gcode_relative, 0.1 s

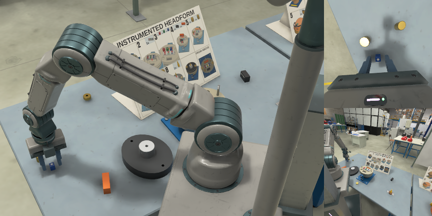R 579 -34 26, 0 0 -100, -77 -63 0, 40. Base. Camera 22 767 1079, 17 -73 -66, -97 -24 1

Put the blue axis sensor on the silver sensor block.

G91 G1 X0.0 Y0.0 Z0.0 A0.0 B0.0 C0.0 S2.7
